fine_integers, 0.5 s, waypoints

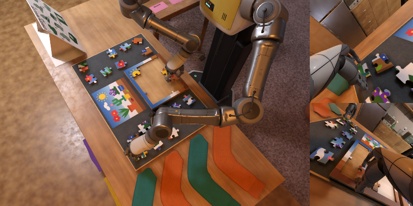R 396 66 889, 0 4 -100, 100 -3 0, 26, tips 15 22 122, 17 78 124, 7 49 68, -11 46 60. L 765 293 872, 1 0 -100, -99 14 -1, 30, tips 14 -19 122, 16 -83 124, 7 -47 80, -11 -43 71. Base. Camera 883 606 1896, -27 -41 -87, -83 56 0
39601,6586,88876,-22315,-21739,-500,2583,1489,2153,12249,1694,7846,12368,660,4867,6756,-1079,4613,5992,76519,29294,87246,-20570,23703,-97,2989,1441,-1858,12239,1626,-8257,12376,678,-4676,7965,-1095,-4347,7103,0,0,0

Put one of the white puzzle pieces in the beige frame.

39616,6413,88572,-22267,-21697,-643,1054,1588,3402,11949,1868,6593,11964,658,4869,6748,-1082,4616,5985,76515,29077,86286,-20475,23806,-98,3029,1428,-1821,12224,1573,-8246,12372,679,-4677,7975,-1079,-4335,7063,5,4,1
